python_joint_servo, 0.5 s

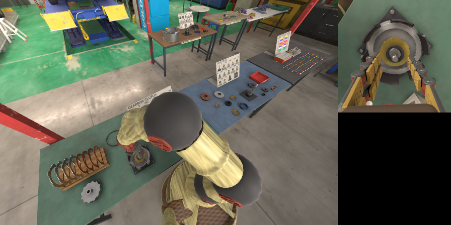R joints -48 1 39 109 -1 30 -102, 322 321 135, 1 0 -100, 50 87 1, 51. Torso joints 309. Base. Camera 45 175 931, 57 -16 -81, -27 -96 0
arm.servo_j([-0.835, 0.016, 0.683, 1.905, -0.010, 0.523, -1.779])
arm.gripper.move(0.051)
torso.move(0.309)
base.move(0.000, 0.000, 0.000)

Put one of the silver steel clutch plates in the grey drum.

arm.servo_j([-0.835, 0.019, 0.679, 1.901, -0.010, 0.534, -1.779])
base.move(0.000, 0.001, 0.000)
